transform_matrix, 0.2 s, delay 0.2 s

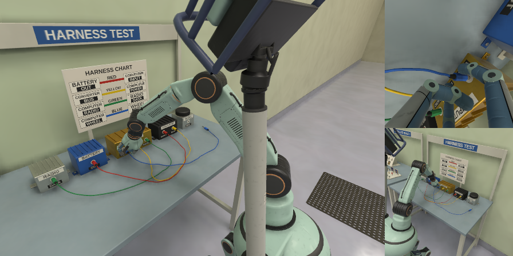R 589 201 48, 47 0 -88, 88 -1 47, 38, tips 0 28 102, 23 13 146, -23 13 147. Base. Camera -214 593 638, 61 -64 -46, -72 -70 2
matrix: 0.007 0.883 0.470 0.589 1.000 -0.008 0.001 0.201 0.005 0.470 -0.883 0.048; gripper: 0.038; thumb: 0.000 0.028 0.102; index: 0.023 0.013 0.146; middle: -0.023 0.013 0.147
base: 0.000 0.000 0.000

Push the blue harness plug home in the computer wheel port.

matrix: 0.002 0.887 0.463 0.586 1.000 -0.004 0.004 0.202 0.006 0.463 -0.887 0.047; gripper: 0.030; index: 0.014 0.008 0.146; middle: -0.014 0.008 0.147
